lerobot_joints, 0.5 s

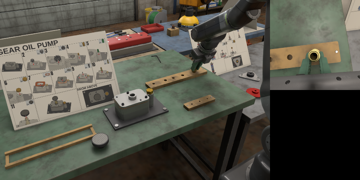R joints 9 33 88 3 35 -6, 609 -148 883, 40 -3 -92, -9 -100 0, 17. Torso joints 352. Camera -122 593 1401, 74 -40 -54, -49 -87 -3
{"j1.pos": 9.2, "j2.pos": 33.1, "j3.pos": 87.8, "j4.pos": 3.1, "j5.pos": 35.5, "j6.pos": -6.2, "grip.pos": 16, "t1.pos": 351.7}

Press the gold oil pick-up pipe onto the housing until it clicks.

{"j1.pos": 1.2, "j2.pos": 24.9, "j3.pos": 90.2, "j4.pos": 1.3, "j5.pos": 41.6, "j6.pos": -3.0, "grip.pos": 7, "t1.pos": 351.8}
